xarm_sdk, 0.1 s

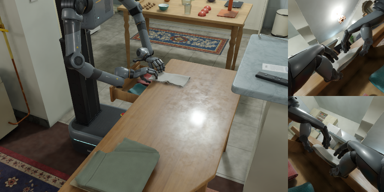R 441 7 726, 63 32 -71, 64 30 70, 46, tips 16 16 123, 26 78 125, 6 78 124, -15 78 121. L 447 100 726, 60 -39 -70, -60 37 -71, 46, tips 17 -15 124, 26 -78 125, 6 -78 125, -15 -79 121. Base. Camera 982 -1447 1657, -31 76 -57, 93 37 -1
right.set_servo_cartesian([441.2, 7.3, 726.1, 135.2, -0.6, 116.1])
right.set_gripper_position(403)
right.move_thumb(16.2, 16.1, 123.3)
right.move_index(26.4, 78.2, 124.8)
right.move_middle(5.6, 78.1, 124.3)
right.move_ring(-15.4, 78.3, 121.1)
left.set_servo_cartesian([446.8, 99.7, 726.0, -134.4, -0.6, -122.4])
left.set_gripper_position(408)
left.move_thumb(17.1, -15.4, 123.6)
left.move_index(26.4, -77.8, 124.6)
left.move_middle(5.6, -78.2, 124.5)
left.move_ring(-15.4, -78.7, 121.2)
base.move(0.0, 0.0, 0.0)

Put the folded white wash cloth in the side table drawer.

right.set_servo_cartesian([444.9, 7.4, 726.5, 135.2, -0.6, 116.1])
right.move_thumb(16.3, 16.6, 123.3)
right.move_index(26.4, 77.5, 124.8)
right.move_middle(5.6, 77.7, 124.3)
right.move_ring(-15.5, 77.7, 121.0)
left.set_servo_cartesian([449.9, 99.8, 726.6, -134.4, -0.6, -122.4])
left.set_gripper_position(412)
left.move_thumb(17.2, -15.1, 123.6)
left.move_index(26.3, -78.0, 124.6)
left.move_middle(5.6, -77.7, 124.7)
left.move_ring(-15.9, -79.3, 121.2)
base.move(-0.1, 0.0, 0.0)
